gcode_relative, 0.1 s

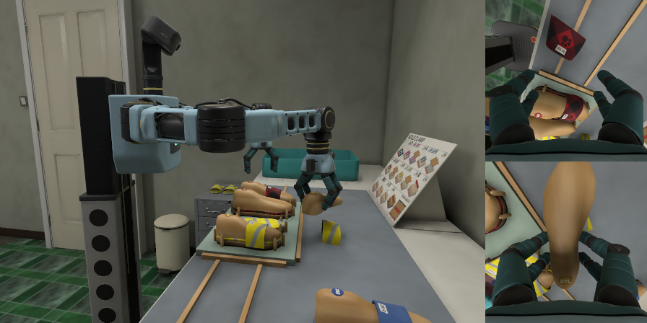R 532 -244 119, 4 -2 -100, 73 -68 4, 38, tips 18 -30 130, 19 24 130, -19 25 131, -19 -31 131. L 421 140 135, 0 -1 -100, 99 15 0, 90, tips 19 53 131, 19 -53 131, -19 -53 131, -19 53 131. Base. Camera 284 -1011 366, 6 98 -17, 100 -6 0

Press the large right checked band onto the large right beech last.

T1 G91 G1 X-27.9 Y7.7 Z0.9 A0.0 B-0.1 C-9.1 S22.8
T2 G91 G1 X-1.8 Y8.6 Z-2.1 A0.0 B-0.2 C-4.0 S90.4
